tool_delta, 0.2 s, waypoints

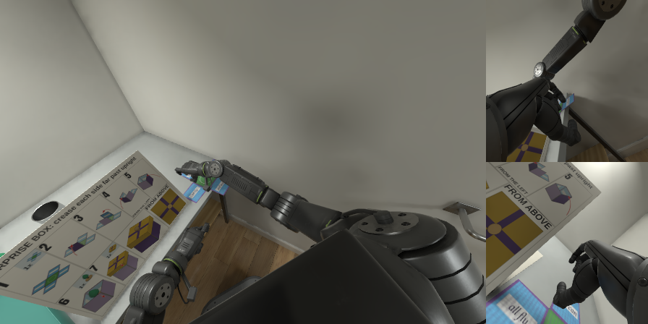R -255 587 423, -48 87 13, -84 -49 22, 25, tips 13 13 91, 13 66 91, 5 37 63, -8 34 56, -18 33 50. L -127 578 172, 18 88 44, -33 48 -81, 23, tips 13 -14 91, 14 -62 91, 5 -37 63, -8 -34 56, -18 -33 50. Base. Head -26 49. Camera 667, 0 75 66, 100 0 0

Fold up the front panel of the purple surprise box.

R532527506496500500489t501508500i501494500m500500500r499500500l500500500 L479502504500492487490t501491500i501505501m500500500r500500500l500500501 B500500500 E500500
